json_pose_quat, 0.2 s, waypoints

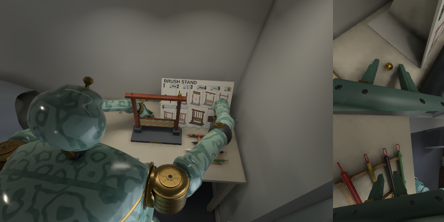R 482 -461 56, -63 -5 -78, -77 -8 63, 23. L 648 -56 19, 37 -52 -77, -81 -58 0, 45. Base. Camera -71 -253 893, 66 10 -74, 16 -99 2
{"right": {"position": [0.482, -0.461, 0.056], "rotation": [0.244, 0.697, -0.634, -0.230], "gripper": 0.023}, "left": {"position": [0.648, -0.056, 0.019], "rotation": [0.157, 0.835, -0.431, 0.303], "gripper": 0.045}, "base": [0.000, 0.000, 0.000]}

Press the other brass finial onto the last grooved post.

{"left": {"position": [0.648, -0.057, 0.016], "rotation": [0.156, 0.836, -0.431, 0.303]}}
